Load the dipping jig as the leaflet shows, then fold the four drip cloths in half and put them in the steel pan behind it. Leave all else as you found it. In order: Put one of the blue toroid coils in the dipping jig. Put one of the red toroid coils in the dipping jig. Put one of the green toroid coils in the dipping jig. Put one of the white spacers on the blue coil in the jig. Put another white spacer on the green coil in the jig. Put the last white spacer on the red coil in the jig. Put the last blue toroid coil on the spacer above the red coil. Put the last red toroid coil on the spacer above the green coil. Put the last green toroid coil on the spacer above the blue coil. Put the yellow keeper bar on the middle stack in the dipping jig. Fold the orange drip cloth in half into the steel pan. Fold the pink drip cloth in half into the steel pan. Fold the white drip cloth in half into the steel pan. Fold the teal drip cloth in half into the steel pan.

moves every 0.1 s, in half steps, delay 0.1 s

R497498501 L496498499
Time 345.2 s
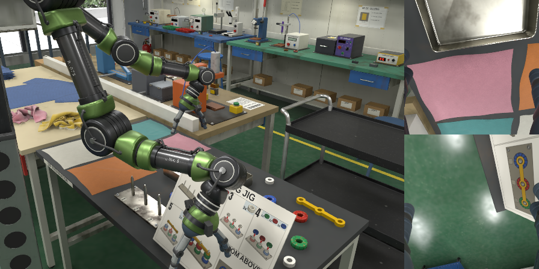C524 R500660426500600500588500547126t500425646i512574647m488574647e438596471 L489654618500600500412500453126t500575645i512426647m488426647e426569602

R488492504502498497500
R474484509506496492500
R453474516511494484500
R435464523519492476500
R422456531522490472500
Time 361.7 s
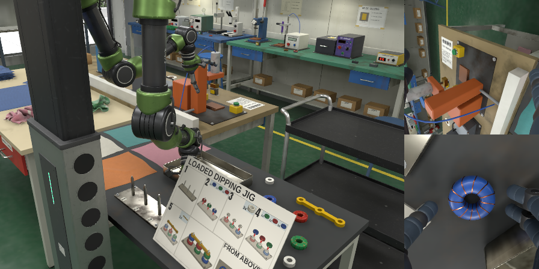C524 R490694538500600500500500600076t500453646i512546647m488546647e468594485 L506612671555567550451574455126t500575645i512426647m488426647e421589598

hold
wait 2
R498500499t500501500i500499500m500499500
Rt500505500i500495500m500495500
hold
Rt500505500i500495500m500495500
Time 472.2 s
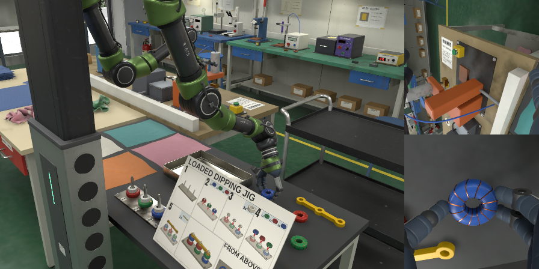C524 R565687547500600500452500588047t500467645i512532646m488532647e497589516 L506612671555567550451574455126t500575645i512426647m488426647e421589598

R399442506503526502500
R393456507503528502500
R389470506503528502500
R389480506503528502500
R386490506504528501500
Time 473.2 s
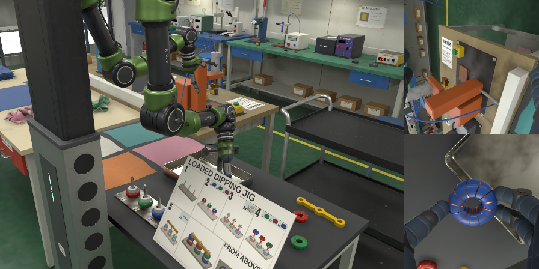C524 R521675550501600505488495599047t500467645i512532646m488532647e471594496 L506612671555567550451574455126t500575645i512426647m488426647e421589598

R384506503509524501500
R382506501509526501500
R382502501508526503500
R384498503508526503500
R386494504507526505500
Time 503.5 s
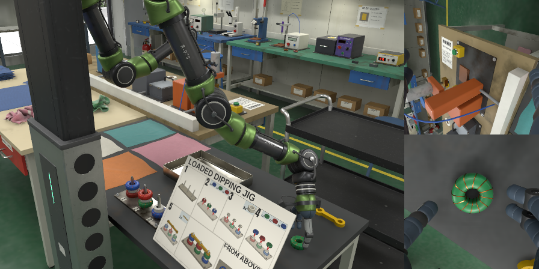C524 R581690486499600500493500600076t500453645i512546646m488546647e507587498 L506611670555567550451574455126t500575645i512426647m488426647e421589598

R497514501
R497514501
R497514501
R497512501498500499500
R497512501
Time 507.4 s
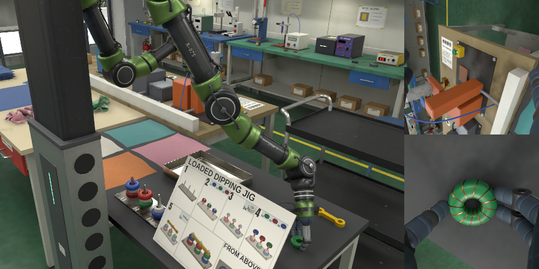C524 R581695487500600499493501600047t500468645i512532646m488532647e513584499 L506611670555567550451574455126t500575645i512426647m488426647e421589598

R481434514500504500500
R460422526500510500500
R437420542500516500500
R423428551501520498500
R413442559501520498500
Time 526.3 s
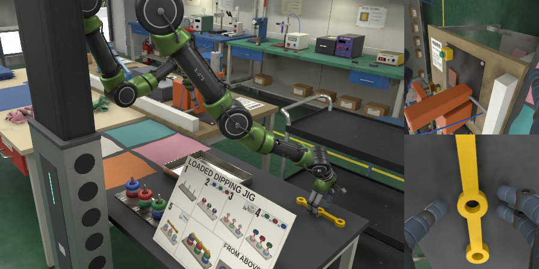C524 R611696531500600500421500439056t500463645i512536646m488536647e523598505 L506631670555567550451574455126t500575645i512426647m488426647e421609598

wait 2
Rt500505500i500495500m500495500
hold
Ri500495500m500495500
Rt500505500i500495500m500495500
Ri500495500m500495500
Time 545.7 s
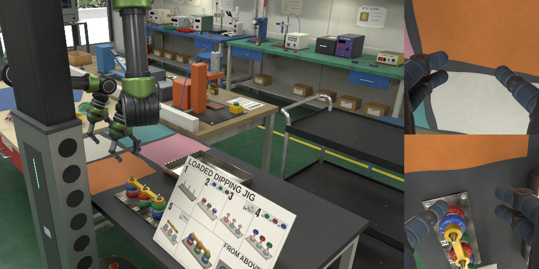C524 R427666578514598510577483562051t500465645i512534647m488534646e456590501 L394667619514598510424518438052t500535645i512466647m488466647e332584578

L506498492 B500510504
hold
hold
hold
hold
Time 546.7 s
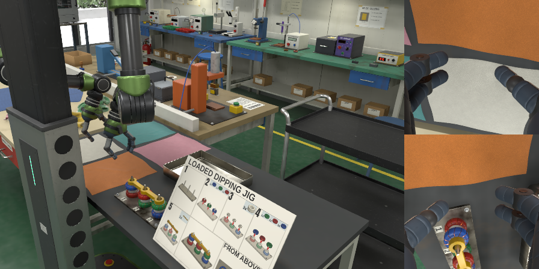C524 R422666583514598510576483563051t500465645i512534647m488534646e452590507 L389666622514598511424518437052t500535645i512466647m488466647e326584581

R501510498499500502500 L501510498499500502500
R501524498498500503500 L501524498498500503500
R502542501495500507500 L502542501495500507500
R502556501494500508500 L502556501494500508500
R502566501493500510500 L502566501492500509500
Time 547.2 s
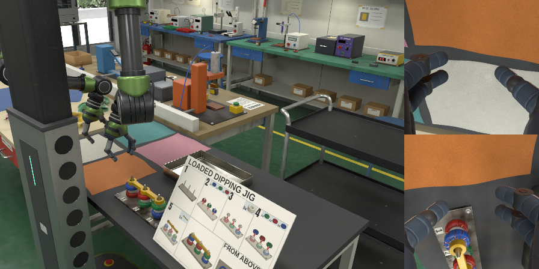C524 R422670582512599509576485563051t500465645i512534647m488534646e452591508 L389670622512599510424516437052t500535645i512466647m488466647e328585582

R503568499492500512500 L503568499490500510500
R503570499492500512500 L503568499490500510500
R503568499493500510500 L501568498492500512500
R500568500494500508500 L500570500494500508500
R500566500495500507500 L500568500495500507500
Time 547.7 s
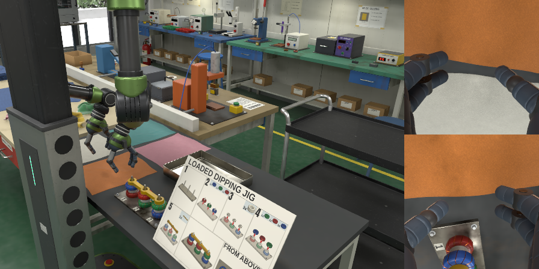C524 R423684582505600504577494564051t500465645i512534647m488534646e448592514 L390684622505600504423506437052t500535645i512466647m488466647e336589588

R500558500497500505500 L500558500
R500544500 L500544500498500503500
R499526497499500502500 L501526498
hold
R499504497
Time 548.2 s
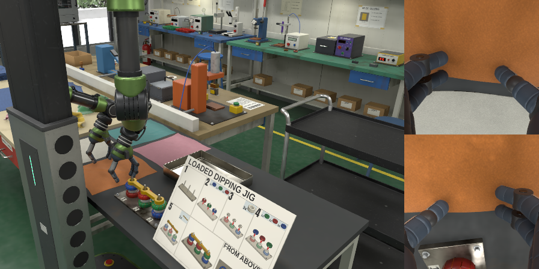C524 R423695582502600501577498564051t500465645i512534647m488534646e447593520 L390695622501600502423502437052t500535645i512466647m488466647e343591592

L498500499
hold
hold
R500500500 L498500499
R500502500 L498502499
R500504500 L498504499
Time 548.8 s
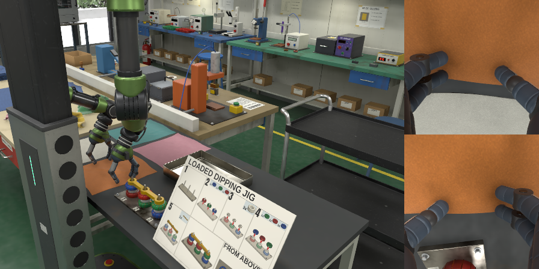C524 R423696582501600501577498564051t500465645i512534647m488534646e446593521 L390695622501600502423502437052t500535645i512466647m488466647e343591592

R498506499 L500504500
R498506499 L501504498
R500506500 L501504498
R500506500 L501506498
L500506500
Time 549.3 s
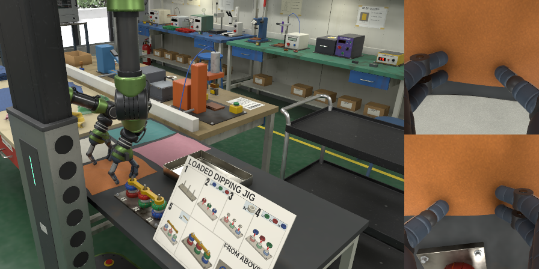C524 R423697582501600501577498564051t500465645i512534647m488533646e446593521 L390696622501600502423502437052t500535645i512466647m488466647e344591593

R500506500 L500506500
hold
R500504500
hold
Rt500499501
hold
Lt500500501
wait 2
R500504500500500500500 L500504500498500499500
R500504500499500502500i500500499 L500504500497500501500
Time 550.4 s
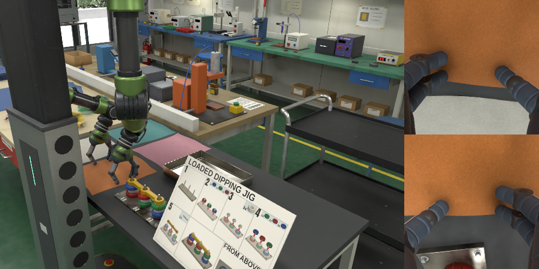C524 R423697582501600501577499564051t500466646i512534647m488533646e446594522 L390697622500600501423501437052t500535646i512466647m488466647e344592593

R500504500498500503500t500498500
Rm500501501 L500504500499500502500
hold
Ri500500501
hold
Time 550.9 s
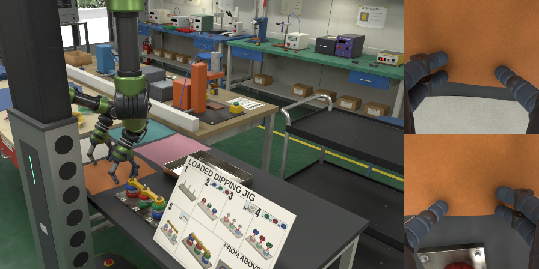C524 R423697582500600500577500564052t500465646i512534646m488533646e446594522 L390697622500600500423500437052t500535646i512467647m488466646e345592593

hold
Rt500505500i500495500m500495500 Lt500494499i500505500m500505500
R501504498500500500500
Rt500505500
R499502497500500500500t500505500i500495500m500495500 Lt500495500i500505500m500505500
Rt500505500i500495500m500495500 Lt500496500i500505500
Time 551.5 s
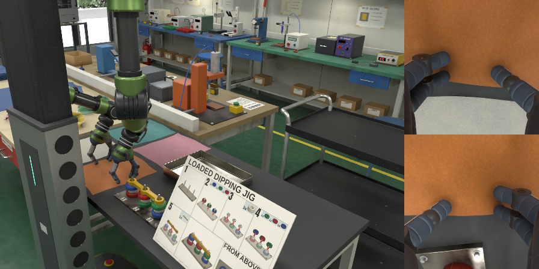C524 R423697582500600500577499564045t500469646i512532647m488532646e446594522 L390697623500600500423500436044t500530645i512469647m488469646e345592594

R498504496t500505500i500495500m500499500 Lt500496500i500505500m500505500
Rt500505500i500495500 Lt500495500i500505500
Rt500506500i500495500 Li500506500
Ri500495500m500499500 Lt500496500m500505500
Rt500506500i500495500m500499500 Lt500495500i500501499m500505500
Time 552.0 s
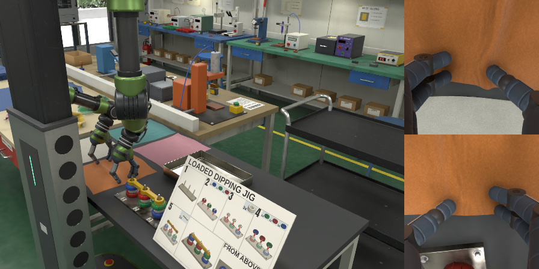C524 R423697582500600500577500564038t500474646i512527647m488532647e446594522 L390697623500600500423501436037t500525645i512470647m488471647e345592593

Rt500506500i500494500 Lm500505500
Rt500507499 Lt500495500m500505500
Rt500507499i500499499 Lt500495500m500501500
R499504497t500507499i500499499 Lt500495500
Rt500505500 Lt500495500
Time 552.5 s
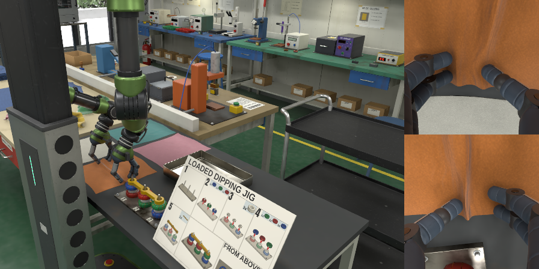C524 R423697582500600501577499564030t500482646i512526647m488532647e446594522 L390697622500600500423500437031t500519646i512471646m488471647e345592593

Rt500505500 Lt500494500m500501500
Rt500505500 L498504499t500498499
R500504500t500506500m500499500 Lt500490496i500507499m500510498
Rt500506500m500499500 Lt500482492i500514497m500517496
Rt500507499 Lt500479489i500518495m500521494
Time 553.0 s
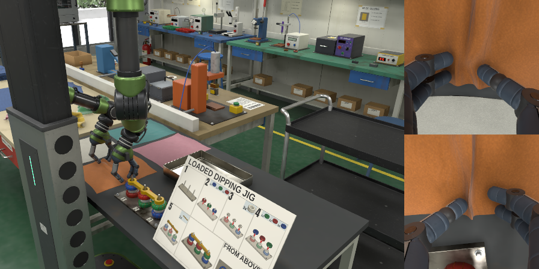C524 R423696582500600500577500564025t500487646i512526646m488533647e446594522 L390697622500600500423500437023t500512644i512473646m488472646e345592593

R502506501t500507499 Lt500483492i500516496m500517495
Rt500508499 L500502500i500511497m500511497
R503504499t500507499 Lt500495499i500507499m500507499
Rt500507499 Lt500494498i500508498m500508498
Rt500503499 Lt500493498m500508498
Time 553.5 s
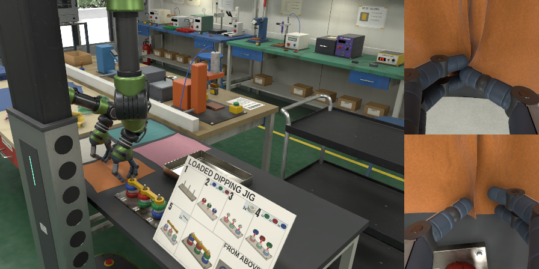C524 R422696582500600500577500564019t500493646i512526646m488533647e446594522 L390697622500600500423500437000t500496637i512488643m488489643e345592594

Rt500510495i500492499m500492499 Lt500492497i500508497m500508497
Rt500518490i500485496m500485497 Lt500492496i500509497m500509497
Rt500521486i500482494m500480495 Lt500491496
Rt500515491i500486495m500483496
Ri500487495m500489497 Li500510497m500509497
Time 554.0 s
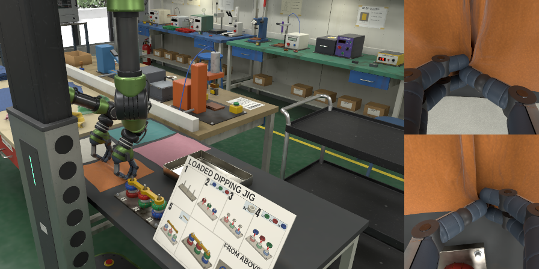C524 R423697582500600500577500564000t500508638i512517644m488520644e446594522 L390697622499600500423500436000t500495639i512489643m488490643e345592594

R500500500i500487496 Lt500490495m500510497
Rt500510495 Li500511496
Ri500486495 Lm500511496
Rm500490497 Lt500489494i500512496
R500500500t500510494i500485495 L501502498
R500496500m500489497 L501500498i500512495m500512495
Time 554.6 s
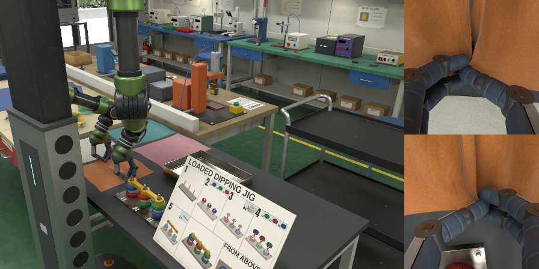C524 R423697582500600500577500564000t500509639i512517645m488520645e446594522 L390697622500600500423500436000t500495640i512489645m488490644e345592593

R500494500 L501498498t500488493
R500492500i500485494 L501494498
R501490498i500485494m500489496 L501490498
R501486498 L498486499i500512495
R501482498i500485494 L498482499i500512495m500513495
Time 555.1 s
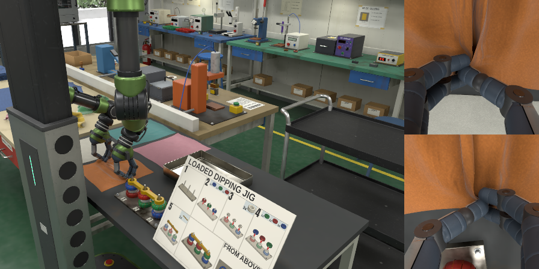C524 R423695582500600500577500564000t500509640i512516646m488519645e446594521 L390696622499600500423499437000t500494640i512490644m488490644e345592593

R499478497 L498478499
R498474499 L498474499
R498472499 L498472499m500512495
R500476500 L500478500t500489494
Lt500491494i500512495
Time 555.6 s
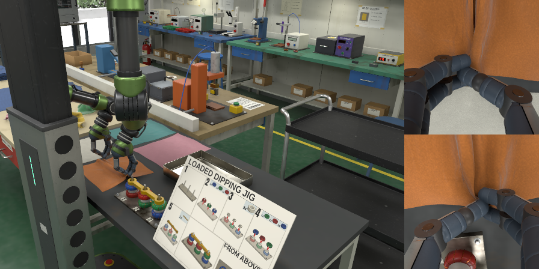C524 R423690582500600500577500564000t500509640i512516646m488519645e447593519 L390691622500600500423500437000t500493640i512491644m488491644e343591592

hold
Lm500513495
Lt500496497i500508497m500508497
Lt500502500i500502499m500503499
Lt500505502i500499500m500499500
L501500498t500511503i500495501m500495501
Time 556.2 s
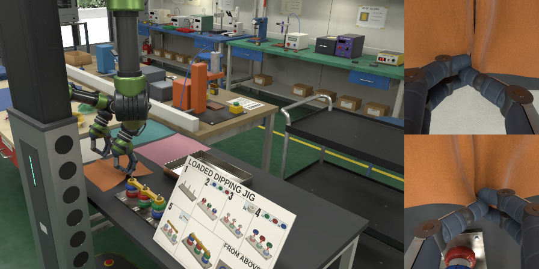C524 R423689582500600500577500564000t500509640i512516646m488519645e447593518 L390690622499600500423499437000t500495640i512491645m488492645e342591591

Lt500522505i500486502m500486502
Lt500532504i500481502m500481502
L501500498t500526502i500484501m500483501
hold
hold
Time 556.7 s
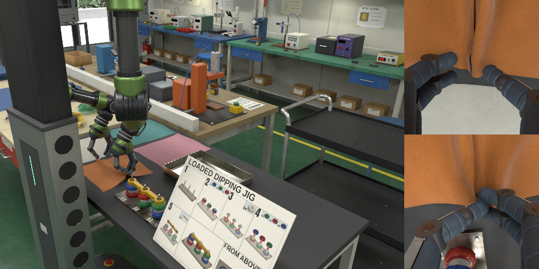C524 R423689582500600500577500564000t500509640i512516646m488519645e447593518 L390690622499600500423499437034t500525645i512474647m488474647e342591591

L501502498i500499500m500499500
L502504497501500498500
L505506496
L505508496
L502508497
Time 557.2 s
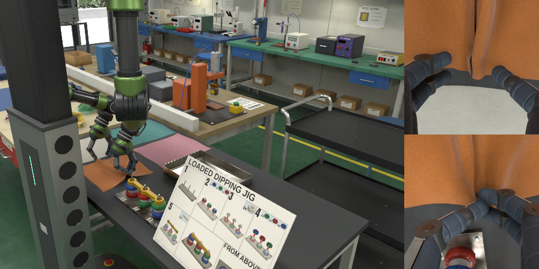C524 R423689582500600500577500564000t500509640i512516646m488519645e447593518 L390690622500600500423500437044t500531645i512470647m488470647e342591592

L501508498
L501508498
L501510498
L501510498
L501508498
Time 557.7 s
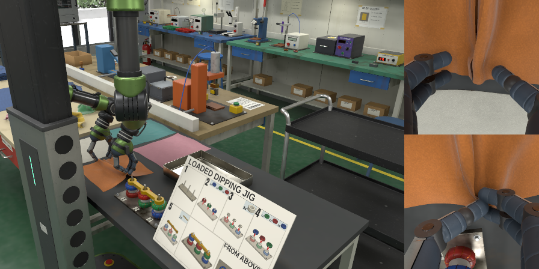C524 R423689582500600500577500564000t500509640i512516646m488519645e447593518 L391692621500600500423500437044t500531645i512470647m488470647e343591593

L501508498
L501508498
L498510499
L498510499
L498508499
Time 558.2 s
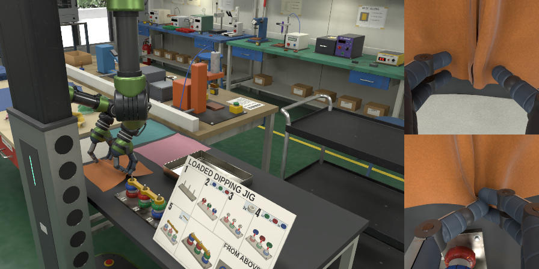C524 R423689582500600500577500564000t500509640i512516646m488519645e447593518 L391694621500600500423500437044t500531645i512470647m488470647e344591593

L500506500
hold
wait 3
L501500498
L501502498
L501504498
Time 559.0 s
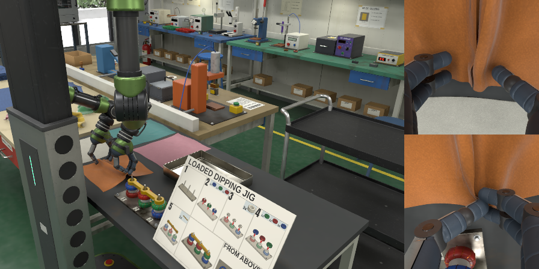C524 R423689582500600500577500564000t500509640i512516646m488519645e447593518 L391696621500600500423500437044t500531645i512470647m488470647e344592594

L498506499
L498506499
L498506499
hold
L498506499
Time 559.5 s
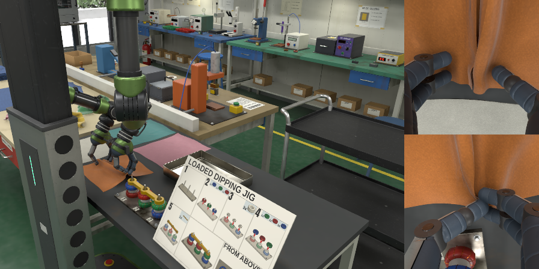C524 R423689582500600500577500564000t500509640i512516646m488519645e447593518 L391697621500600500423500437044t500531645i512470647m488470647e345592594

hold
L498504499t500499500
Lm500499500
L498502499
hold
Lt500499501
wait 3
Lt500496500i500503500m500503500
Lt500494500i500505500m500505500
L500504500i500505500
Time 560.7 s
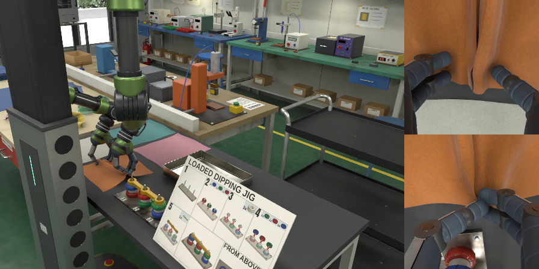C524 R423689582500600500577500564000t500509640i512516646m488519645e447593518 L391697621500600500423500437043t500530646i512471647m488471646e345592594

Lt500499499i500505500m500505500
Li500505500m500505500
Li500506500m500505500
L498502499m500505500
Li500506500m500505500
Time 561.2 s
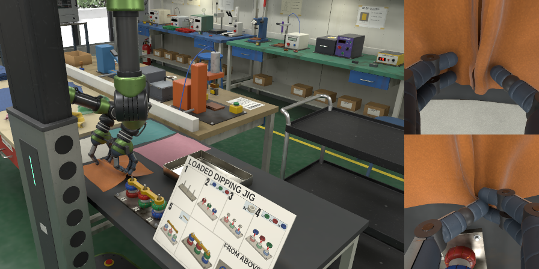C524 R423689582500600500577500564000t500509640i512516646m488519645e447593518 L392697622500600500423501437036t500530645i512477647m488477646e345592594

Li500506500m500505500
L495504497m500505500
Li500502499m500505500
Lm500505500
Lm500505500
Lm500502499
Lt500496499i500504499m500504498
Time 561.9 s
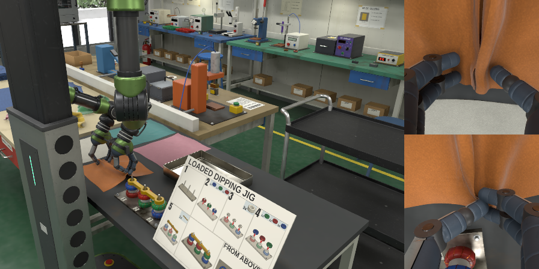C524 R423689582500600500577500564000t500509640i512516646m488519645e447593518 L392697622501600501423501437032t500529645i512479647m488482647e345592594

Lt500493499i500505499m500506498
Lt500494499
Li500504499m500506499
Lt500497499i500504499m500505499
Li500504499m500505499
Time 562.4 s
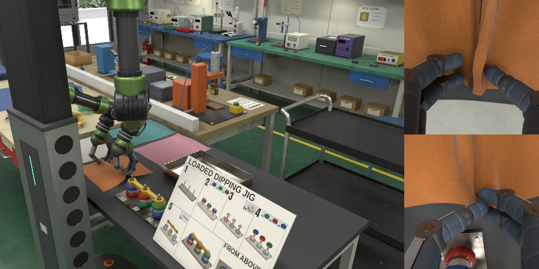C524 R423689582500600500577500564000t500509640i512516646m488519645e447593518 L391697622500600501423501437022t500523644i512483646m488486645e345592594

Lt500498500
L499504497t500498500i500503500
Lm500503500
Lt500498500m500503500
Li500502500
Lt500498500i500502500m500503500
Lt500497500i500503500
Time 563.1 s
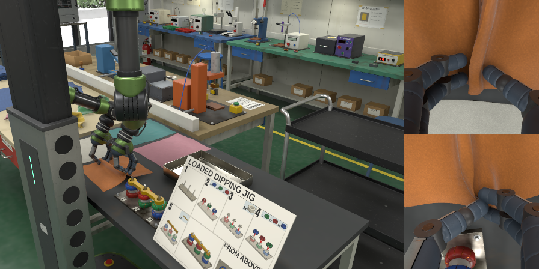C524 R423689582500600500577500564000t500509640i512516646m488519645e447593518 L391697622500600501423500437016t500521644i512487645m488489645e345592594

L498502499
Lm500504499
L497504498t500497499i500503499
Li500503499m500504499
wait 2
Lt500499500
Li500502500
hold
Lt500499500
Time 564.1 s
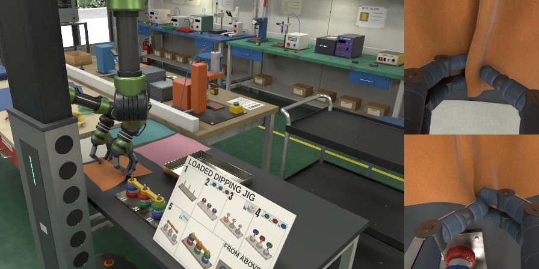C524 R423689582500600500577500564000t500509640i512516646m488519645e447593518 L392697622500600501423501437009t500517643i512490645m488492645e345592594

Lm500503500
hold
Lt500499500i500503500
Lm500503499
Lt500498500i500503499
Lm500503499
hold
Lm500504500
hold
L497504498i500502500
Lt500498500i500502500m500504499
Li500502500
hold
L495504497t500498499i500503499m500504499
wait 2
L495502497
hold
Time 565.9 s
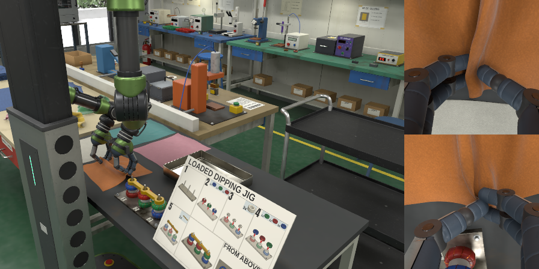C524 R423689582500600500577500564000t500509640i512516646m488519645e447593518 L392697622500600501423501437004t500514643i512493645m488494645e345592594

hold
hold
R498496499 L498498499
R498492499 L498492499
R500488500 L498484499
R500484500 L498476499i500501500
